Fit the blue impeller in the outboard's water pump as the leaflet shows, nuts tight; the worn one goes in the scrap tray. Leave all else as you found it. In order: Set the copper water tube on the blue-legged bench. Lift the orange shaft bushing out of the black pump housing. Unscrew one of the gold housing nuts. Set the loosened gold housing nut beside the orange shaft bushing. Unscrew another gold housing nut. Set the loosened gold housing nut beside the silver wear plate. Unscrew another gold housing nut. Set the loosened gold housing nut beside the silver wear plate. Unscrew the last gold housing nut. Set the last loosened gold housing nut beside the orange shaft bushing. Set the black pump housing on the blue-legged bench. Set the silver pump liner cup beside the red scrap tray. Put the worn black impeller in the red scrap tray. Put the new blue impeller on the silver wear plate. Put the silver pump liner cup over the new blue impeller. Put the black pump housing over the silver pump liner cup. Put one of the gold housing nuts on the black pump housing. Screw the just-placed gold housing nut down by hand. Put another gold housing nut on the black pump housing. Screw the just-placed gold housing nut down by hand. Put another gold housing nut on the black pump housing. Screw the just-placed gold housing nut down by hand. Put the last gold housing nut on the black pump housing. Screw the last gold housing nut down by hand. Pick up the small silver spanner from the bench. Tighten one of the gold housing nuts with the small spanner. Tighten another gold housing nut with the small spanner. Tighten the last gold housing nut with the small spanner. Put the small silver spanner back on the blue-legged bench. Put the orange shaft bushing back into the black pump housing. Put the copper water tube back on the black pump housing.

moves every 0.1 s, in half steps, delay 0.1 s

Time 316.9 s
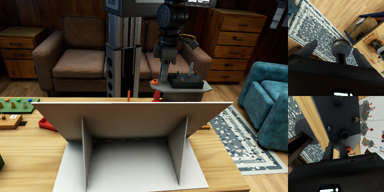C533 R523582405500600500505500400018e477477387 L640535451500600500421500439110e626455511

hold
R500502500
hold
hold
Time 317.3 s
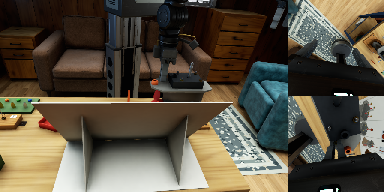C533 R523582405500600500505500400010e477477387 L640535451500600500421500439110e626455511

hold
R502472500500496500500
R506444502500484500500
R516434503500450500500
R528444504500416500500e514442525
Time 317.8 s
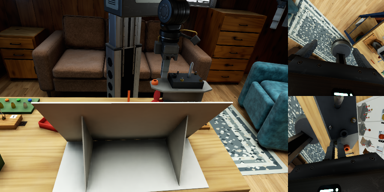C533 R524576405500600500509500400010e476473388 L640535451500600500421500439110e626455511

R536462503500396500500
R538478503500390502500
R538494503500392502500
R536504501500398500500
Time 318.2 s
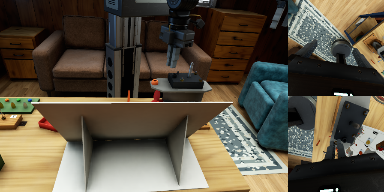C533 R531567406500600500574500433010e482465393 L640535451500600500421500439110e626455511

R526518502500416498500e520514502
R518526503500440498500e516522497
R510522501500468500500
R504510500
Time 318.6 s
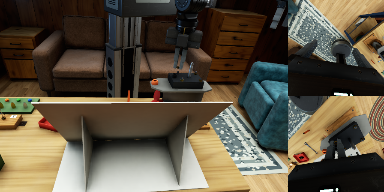C533 R536570406500600500598500478010e486468393 L640535451500600500421500439110e626455511

hold
hold
hold
R500506500
